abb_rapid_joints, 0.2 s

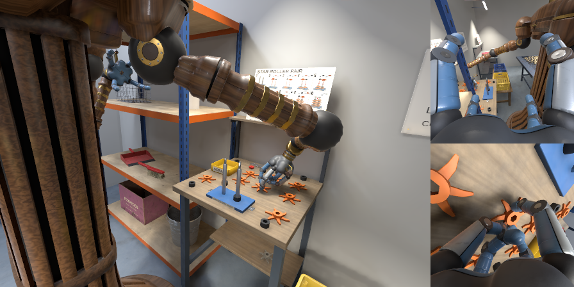R joints 50 69 -101 73 100 -79 -60, 673 -283 15, -27 37 -89, 21 92 32, 0, tips 0 22 147, 41 -2 181, -1 33 178, 27 1 109. L joints 89 30 -38 134 151 -97 106, 300 303 550, -6 -100 4, -74 7 67, 195, tips 0 110 179, 110 0 179, 0 -110 179, -110 0 179. Torso joints 400. Base. Camera -200 -653 495, 74 61 -28, 65 -76 4
T_ROB_R: MoveAbsJ [50.3,69.5,-101.2,73.5,100.2,-79.4,-59.6], vmax, fine, tool0;
T_ROB_R: g_MoveTo 0.0;
T_ROB_R: Set_thumb [0.0,22.3,146.5];
T_ROB_R: Set_index [41.4,-2.2,180.6];
T_ROB_R: Set_middle [-1.1,33.1,178.5];
T_ROB_R: Set_ring [27.3,1.1,109.1];
T_ROB_L: MoveAbsJ [89.2,30.2,-38.0,133.9,150.8,-96.9,106.1], vmax, fine, tool0;
T_ROB_L: g_MoveTo 195.4;
T_ROB_L: Set_thumb [0.0,109.7,178.8];
T_ROB_L: Set_index [109.8,0.0,178.8];
T_ROB_L: Set_middle [0.0,-109.7,178.9];
T_ROB_L: Set_ring [-109.8,0.0,178.8];
Set_torso [400.4];
Set_base [0.0,0.0,0.0];

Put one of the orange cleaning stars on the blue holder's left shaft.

T_ROB_R: MoveAbsJ [50.1,71.9,-101.7,76.6,101.4,-80.9,-61.7], vmax, fine, tool0;
T_ROB_R: Set_thumb [0.0,26.0,141.3];
T_ROB_R: Set_index [37.2,0.0,179.5];
T_ROB_R: Set_middle [1.9,38.1,179.5];
T_ROB_R: Set_ring [26.3,0.0,113.2];
T_ROB_L: MoveAbsJ [89.3,30.2,-38.0,133.9,150.9,-97.0,106.1], vmax, fine, tool0;
Set_base [-0.1,0.1,0.0];
